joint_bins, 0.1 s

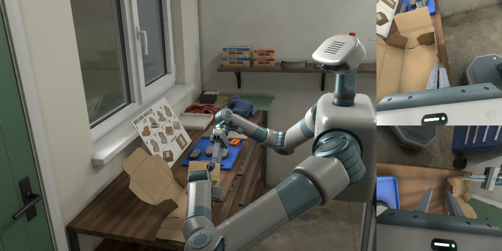R joints 29 41 -13 108 91 -96 41, 542 -227 66, 2 71 -70, 3 70 71, 45. L joints 62 43 -77 121 77 -54 162, 505 15 35, 6 -67 -74, -100 -1 -7, 3. Torso joints 645. Base. Camera 164 1217 821, 31 -89 -34, -95 -31 -6

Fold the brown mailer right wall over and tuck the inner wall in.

132 124 124 131 126 128 136 90 128 128 128 128 128 128 128 0 128 128 128 128
